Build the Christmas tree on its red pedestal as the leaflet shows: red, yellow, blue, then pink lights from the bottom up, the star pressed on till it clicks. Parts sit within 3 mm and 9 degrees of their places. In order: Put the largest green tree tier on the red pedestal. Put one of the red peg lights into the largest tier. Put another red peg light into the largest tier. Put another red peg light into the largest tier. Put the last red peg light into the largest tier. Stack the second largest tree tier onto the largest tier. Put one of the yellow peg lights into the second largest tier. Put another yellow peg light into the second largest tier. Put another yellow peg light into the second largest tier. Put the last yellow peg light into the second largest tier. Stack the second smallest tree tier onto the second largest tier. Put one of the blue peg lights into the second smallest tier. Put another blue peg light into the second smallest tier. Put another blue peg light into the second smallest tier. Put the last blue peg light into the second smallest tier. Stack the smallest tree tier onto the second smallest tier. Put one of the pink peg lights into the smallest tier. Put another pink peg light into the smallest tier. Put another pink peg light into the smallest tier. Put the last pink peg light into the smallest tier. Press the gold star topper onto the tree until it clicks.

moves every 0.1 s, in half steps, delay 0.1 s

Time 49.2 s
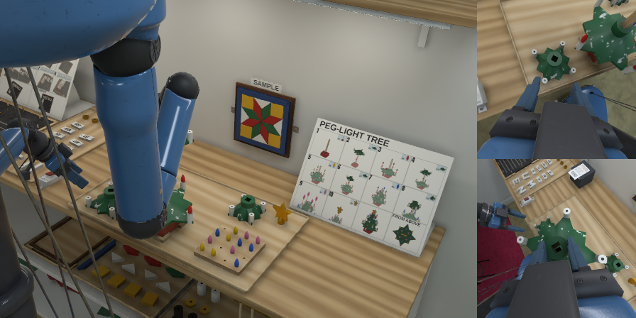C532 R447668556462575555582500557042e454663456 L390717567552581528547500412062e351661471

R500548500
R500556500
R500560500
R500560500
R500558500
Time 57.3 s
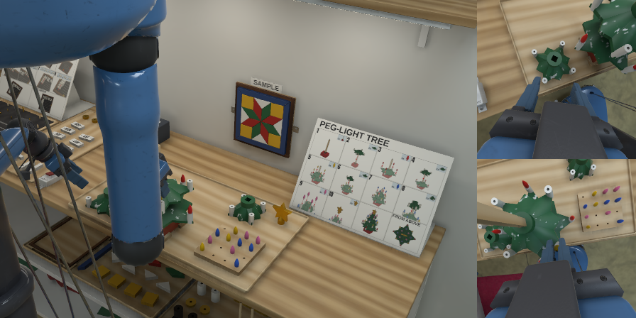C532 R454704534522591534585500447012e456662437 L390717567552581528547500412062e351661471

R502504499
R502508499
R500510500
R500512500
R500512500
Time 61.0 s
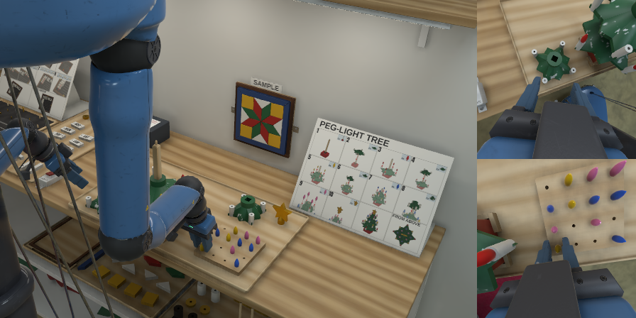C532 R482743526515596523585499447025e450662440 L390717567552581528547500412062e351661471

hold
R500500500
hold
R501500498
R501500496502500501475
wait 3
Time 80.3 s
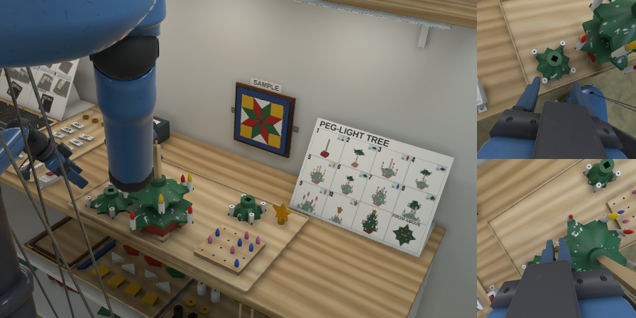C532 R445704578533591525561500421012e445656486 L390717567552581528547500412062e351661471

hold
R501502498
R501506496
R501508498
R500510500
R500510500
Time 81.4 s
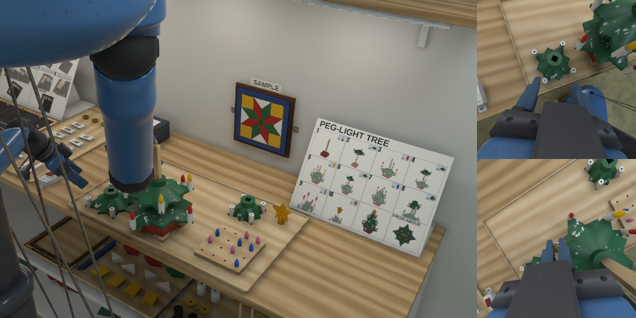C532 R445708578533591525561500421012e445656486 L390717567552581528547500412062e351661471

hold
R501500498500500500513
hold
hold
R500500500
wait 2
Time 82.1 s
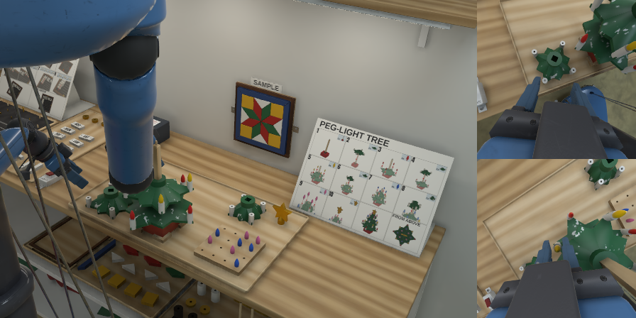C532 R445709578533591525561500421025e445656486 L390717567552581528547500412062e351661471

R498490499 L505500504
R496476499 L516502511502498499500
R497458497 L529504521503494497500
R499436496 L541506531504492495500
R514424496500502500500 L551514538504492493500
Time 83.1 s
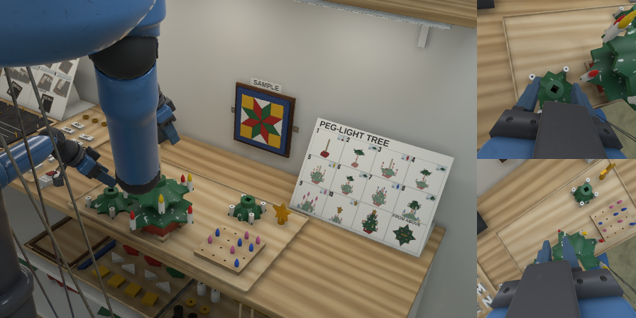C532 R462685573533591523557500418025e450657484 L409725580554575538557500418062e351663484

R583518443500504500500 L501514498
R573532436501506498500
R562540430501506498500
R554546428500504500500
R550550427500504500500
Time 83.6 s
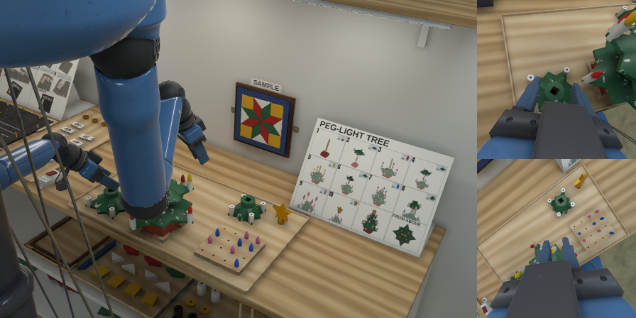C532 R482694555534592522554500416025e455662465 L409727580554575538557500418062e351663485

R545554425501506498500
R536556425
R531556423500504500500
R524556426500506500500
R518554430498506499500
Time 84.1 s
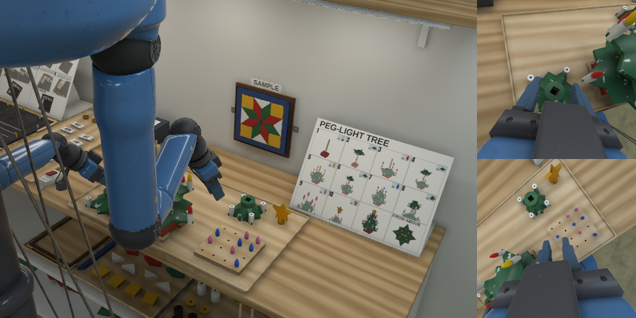C532 R492709534535591521550501413025e452663445 L409727580554575538557500418062e351663485

R510546443498504499500
R505534460501504498500
R502520478
hold
hold
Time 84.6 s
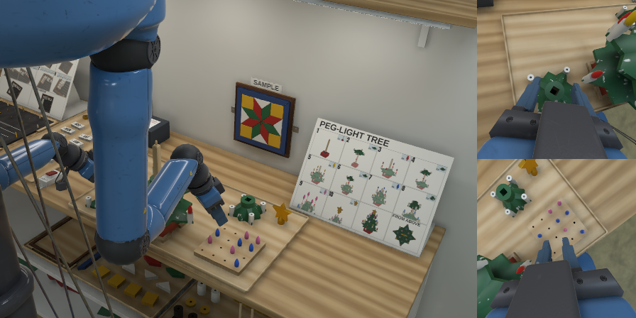C532 R494717524536591519548500412025e449662437 L409727580554575538557500418062e351663485

R500500500
hold
L498504499
L499516498501498498500
L501526498
L501530498
L500526500
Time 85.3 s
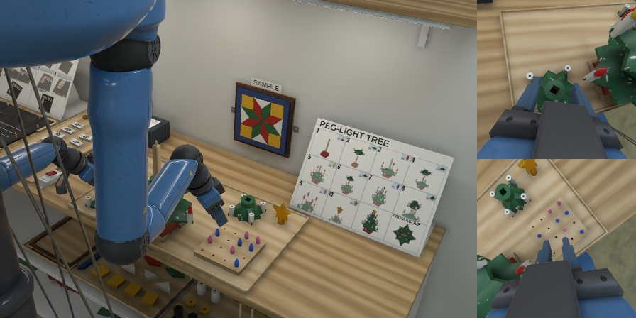C532 R494717524536591519548500412025e449662437 L409731580555574539558500419062e351663486

L500520500
L500512500
L498506499
hold
hold
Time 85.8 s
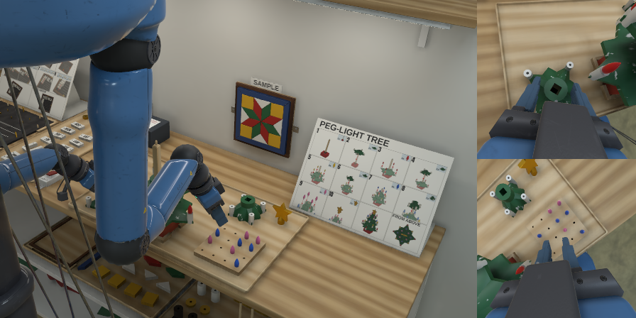C532 R494717524536591519548500412025e449662437 L409735580555574539558500419062e352663487

L500500500500500500460
L500500500500500500460
L500500500500500500460
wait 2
L501498498500500500460
L500498500500500500490
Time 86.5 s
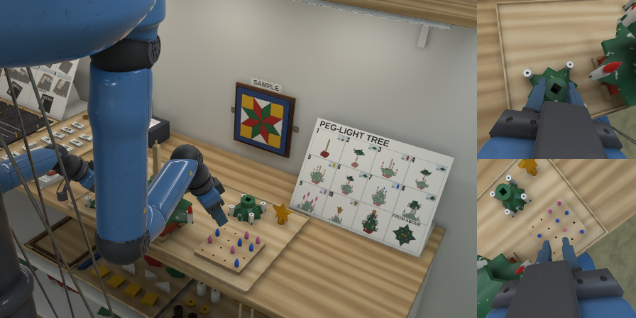C532 R494717524536591519548500412025e449662437 L409736580555574539558500419042e352663486

L500498500500500500490
L498492501500500500490
L493482504
L485464510500502500500
L478444512500506500500
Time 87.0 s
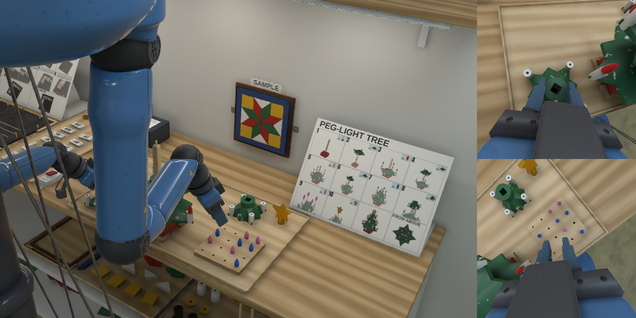C532 R494717524536591519548500412025e449662437 L407731581555574538557500418042e352663486

L480424513500510500500
L488408511500512500500
L498400506500514500500
L510396501500516500500
L520396495501516498500
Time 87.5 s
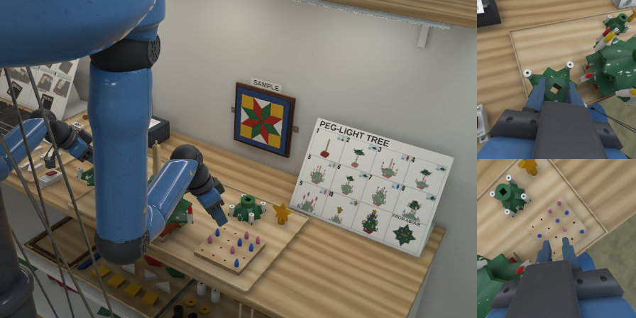C532 R494717524536591519548500412025e449662437 L404706583559575532547500412042e352663486

L528398489501516498500
L536402485500518500500
L540404483500518500500
L546406478501518498500
L551410473501520498500
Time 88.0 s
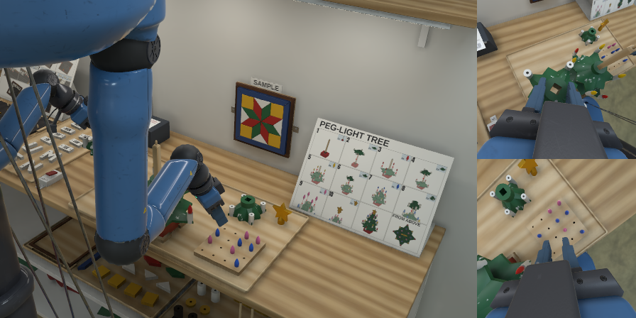C532 R494717524536591519548500412025e449662437 L414680579563574522533500406042e354663494

L559416469500522500500
L565422463500522500500
L572432454498524499500
L578444448499526498500
L583460445501528498500
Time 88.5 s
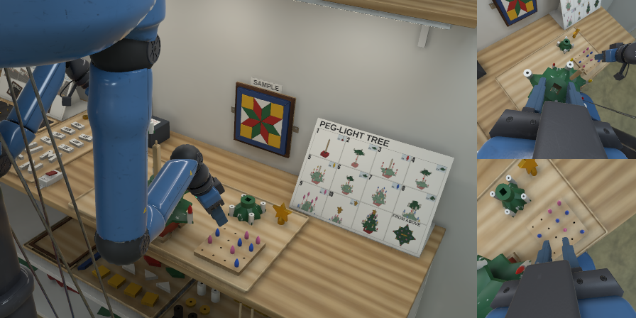C532 R494717524536591519548500412025e449662437 L432660567566574508512500401042e361662505

L584480439500532500500
L573496442500532500500
L554508457499528498500
L533512474499522498500
L514512489500512500500
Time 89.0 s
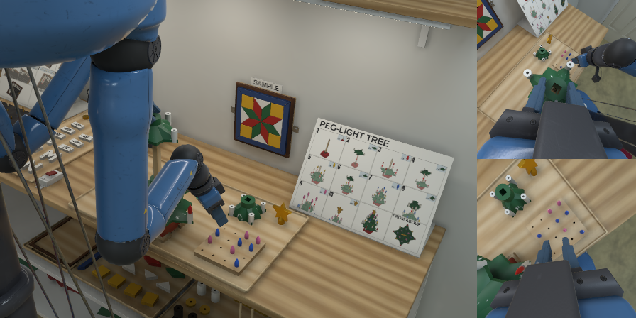C532 R494717524536591519548500412025e449662437 L449659555566574490485500401042e368660509

L501508496500504500500
hold
hold
hold
L502510501
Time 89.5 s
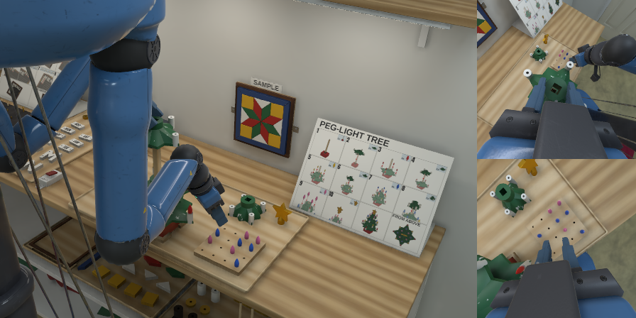C532 R494717524536591519548500412025e449662437 L449660554566574489483500401042e368660509

L502520501
L500526500
L500528500
L498532499
L498538499
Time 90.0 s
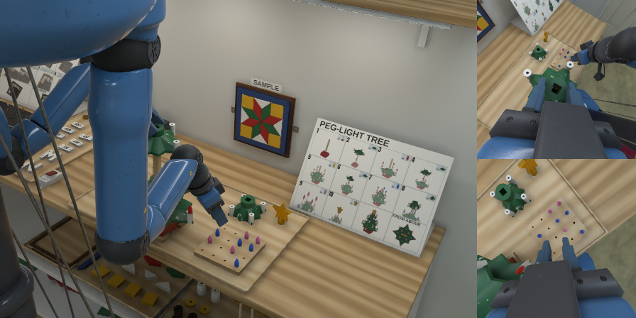C532 R494717524536591519548500412025e449662437 L450668555566574489483500401042e366661506

L500550500
L500558500
L500560500
L500560500
L500558500
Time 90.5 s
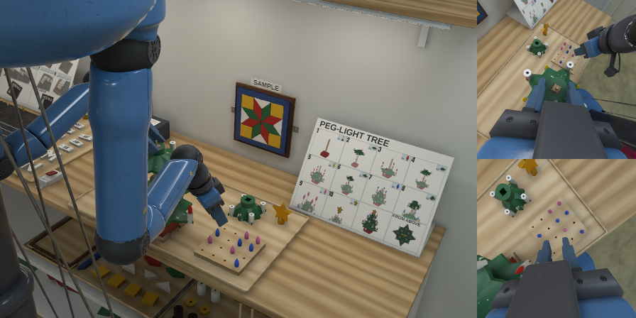C532 R494717524536591519548500412025e449662437 L450684554566574489483500401042e362662502

L498552499
L498536501
L499520502
L500508500
L500502500
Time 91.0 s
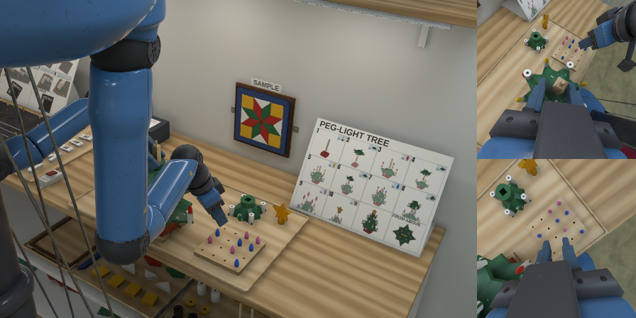C532 R494717524536591519548500412025e449662437 L450693555566574489483500401042e361662500

hold
hold
L500500500500500500520
hold
hold
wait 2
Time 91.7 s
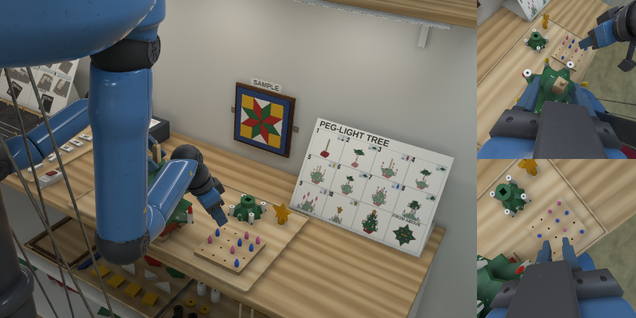C532 R494717524536591519548500412025e449662437 L450693555566574489483500401062e361662500

hold
R506504495499498502500 L494496500
R515510486499496504500 L482492503
R525522470496494507500 L465484506
R536538456493490508500 L450476508
R544552450493488510500 L441476510500498500500
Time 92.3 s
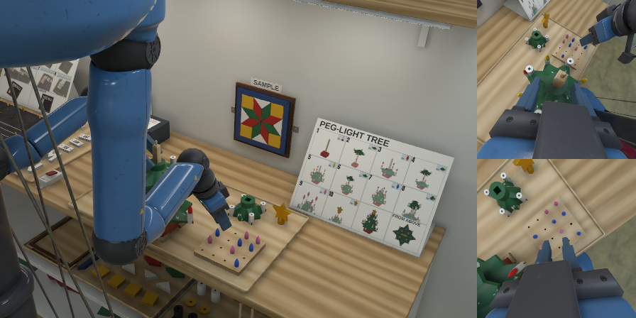C532 R498721520531593519551500414025e446662436 L444690556566574489483500401062e358663498

R546566451493486510500 L435486510501492498500
R535570464493486508500 L428500510499486498500
R518568482496490505500 L419514512499482496500
R506554493498494501500 L414528510499480496500
R501534498 L416540509499478496500
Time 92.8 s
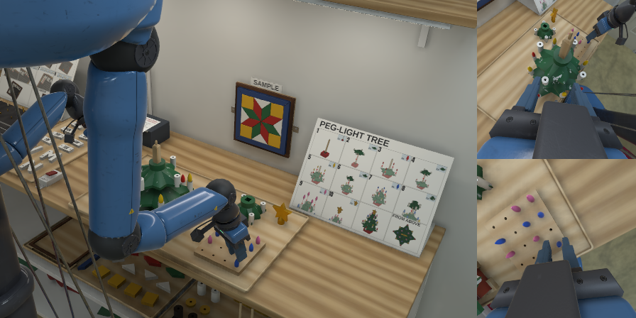C532 R507740511522596517561500421025e445662441 L424690559569572497495500400062e352663487

R498518499 L423544507501478496500
L434542506501480496500
L448536506501486498500
L463526504500490500500
L476516503500492500500
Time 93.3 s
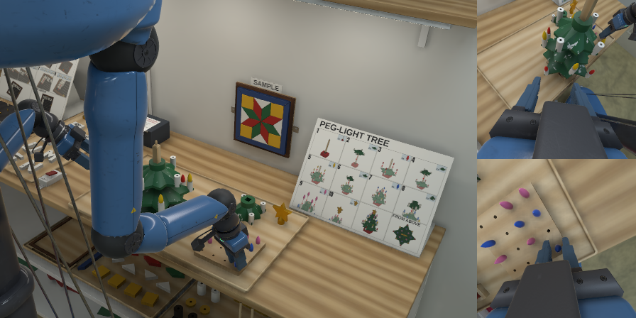C532 R507743510522596517561500421025e446662442 L405701560571569509512500401062e351662476

hold
hold
hold
R501500498
R501500496502500501475
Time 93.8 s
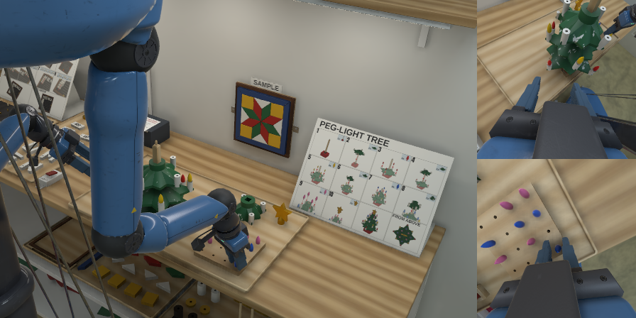C532 R507743510522596517561500421025e446662442 L403702561571569511515500401062e351662475

hold
hold
R500498500
hold
hold
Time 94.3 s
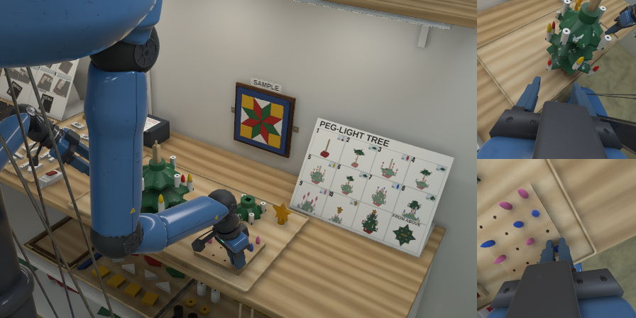C532 R507743510522596517561500421012e445662441 L403702561571569511515500401062e351662475

R500498500
R500486500
R500470500
R497448503
R493428510500498500500
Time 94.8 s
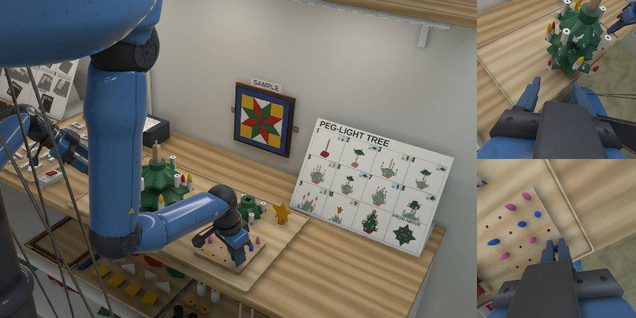C532 R507736510522596517561501421012e444662440 L403702561571569511515500401062e351662475

R483416524498496499500
R472412538500496500500
R465418550499494502500
R459424557
R454430564500496500500
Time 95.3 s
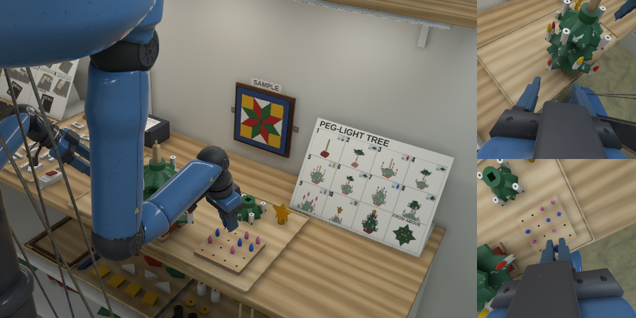C532 R498713521521596518564500423012e448662441 L403702561571569511515500401062e351662475

R451436567500496500500
R446442570499496502500
R444446571499494502500
R443450573502494501500
R440456576502496501500
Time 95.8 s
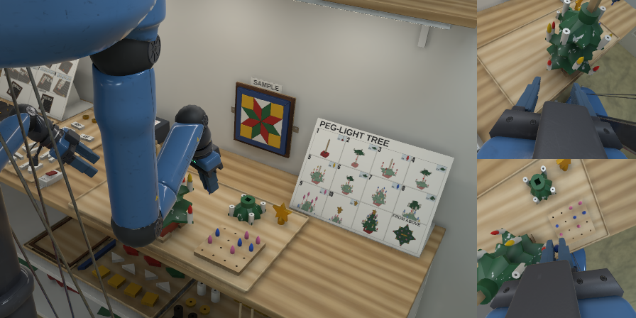C532 R484697540521596519568500426012e454663454 L403702561571570511515500401062e351662475

R438462578499496502500
R438466578499494502500
R437472580500494500500
R436480577500494500500
R443490569502494501500
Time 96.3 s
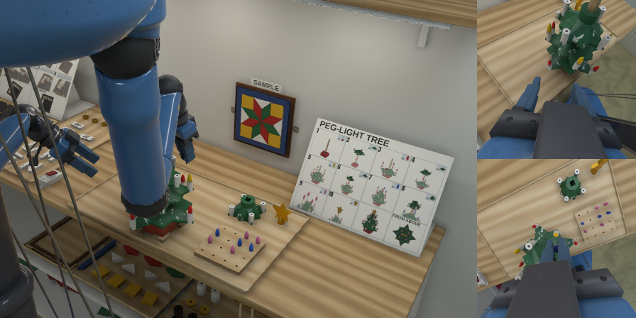C532 R466689562520596519571499430012e454660475 L403702561571570511515500401062e351662475

R452500559502494501500
R469508537
R485510514499496502500
R496506505
hold
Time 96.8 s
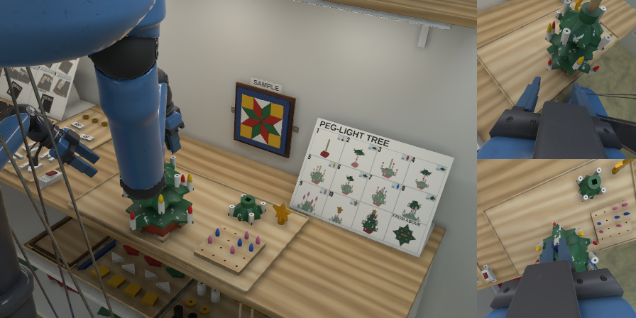C532 R458690571518596520574500433012e452658483 L403702561571569511515500401062e351662475

R501500498
hold
hold
R500500500
R500502500
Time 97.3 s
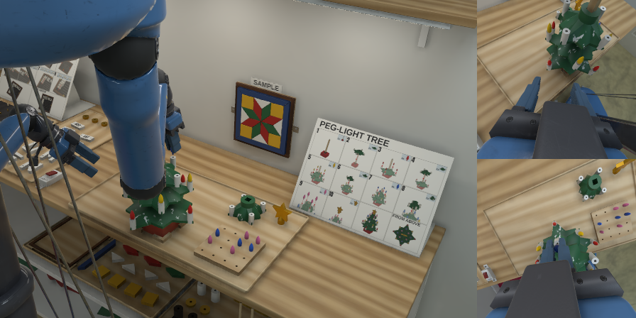C532 R458691571518596520574500433012e452658483 L403702561571569511515500401062e351662475

R500504500
R500506500
R501508498
R501510498
R500512500
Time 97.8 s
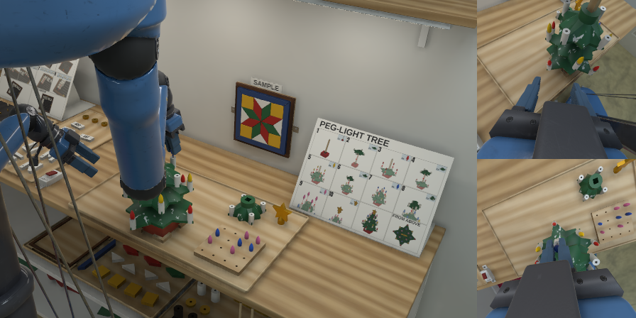C532 R459693571518596520574500433012e452658482 L403702561571569511515500401062e351662475

R500512500
R498512499
R498510499
hold
hold
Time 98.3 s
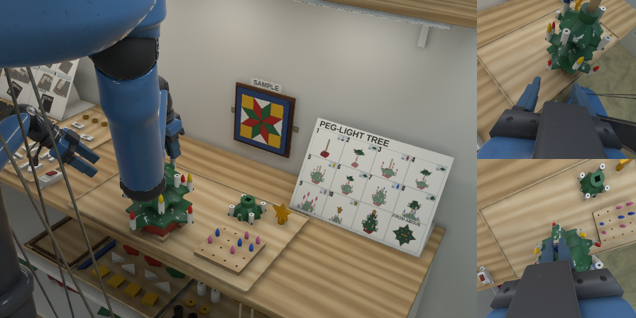C532 R458696571518596520574500433012e452658481 L403702561571569511515500401062e351662475

hold
R500498500502500501513
hold
R500500500500500500500
hold
hold
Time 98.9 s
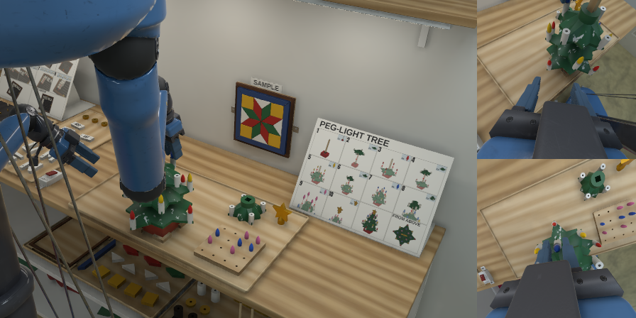C532 R458696571518596521574500433025e452658481 L403702561571569511515500401062e351662475

hold
R500490500
R499476498
R502462494
R505454489501498498500
R521462477503496497500
